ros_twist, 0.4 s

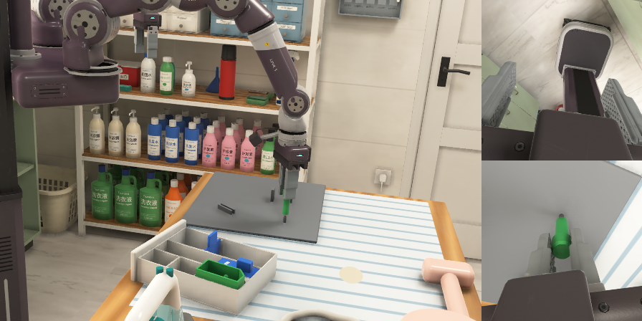R 453 -444 88, 0 0 -100, -18 -98 0, 20. L 348 223 322, 0 0 -100, 0 -100 0, 94. Base. Camera -325 -1513 601, 49 81 -32, 87 -50 6

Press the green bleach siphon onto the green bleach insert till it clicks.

right_twist: {linear: {x: -0.024, y: -0.019, z: 0.167}, angular: {x: 0.00, y: 0.00, z: -0.01}}
right_gripper: {position: 0.000}
left_twist: {linear: {x: 0.000, y: 0.000, z: 0.000}, angular: {x: 0.00, y: 0.00, z: 0.00}}
left_gripper: {position: 0.094}
cmd_vel: {linear: {x: 0.000, y: 0.000}, angular: {z: 0.000}}
